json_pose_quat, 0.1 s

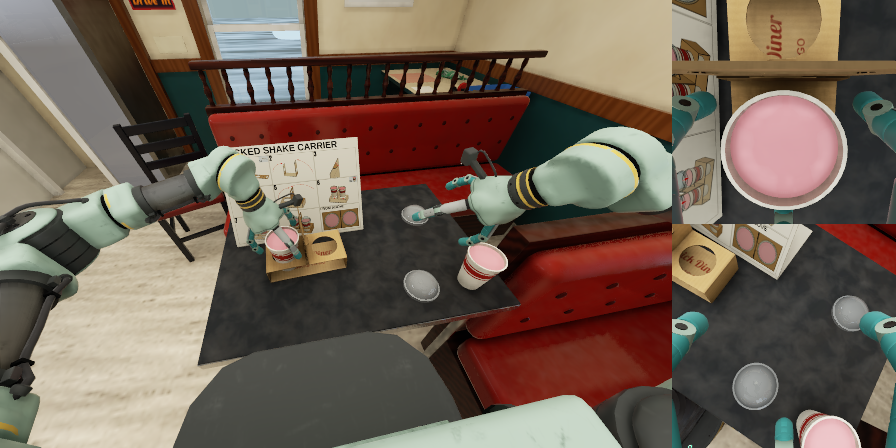R 423 -313 234, 57 25 -79, 15 -97 -20, 132, tips 0 -74 147, 64 37 146, -64 37 146. L 522 60 102, 3 -26 -96, -84 -53 12, 120, tips 0 69 147, 59 -34 147, -59 -34 147. Base. Camera 106 -15 566, 70 -12 -71, -17 -99 0
{"right": {"position": [0.423, -0.313, 0.234], "rotation": [0.118, -0.944, -0.042, -0.305], "gripper": 0.132, "thumb": [0.000, -0.074, 0.147], "index": [0.064, 0.037, 0.146], "middle": [-0.064, 0.037, 0.146]}, "left": {"position": [0.522, 0.060, 0.102], "rotation": [0.110, 0.873, -0.470, 0.075], "gripper": 0.120, "thumb": [0.000, 0.069, 0.147], "index": [0.059, -0.034, 0.147], "middle": [-0.059, -0.034, 0.147]}, "base": [0.000, 0.000, 0.000]}

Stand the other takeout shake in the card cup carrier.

{"right": {"position": [0.406, -0.364, 0.239], "rotation": [0.102, -0.962, 0.014, -0.251], "gripper": 0.131, "thumb": [0.000, -0.073, 0.146], "index": [0.064, 0.037, 0.147], "middle": [-0.064, 0.037, 0.147]}, "left": {"position": [0.521, 0.066, 0.138], "rotation": [0.109, 0.872, -0.470, 0.078], "gripper": 0.132, "thumb": [0.000, 0.074, 0.146], "index": [0.064, -0.037, 0.147], "middle": [-0.064, -0.037, 0.147]}}
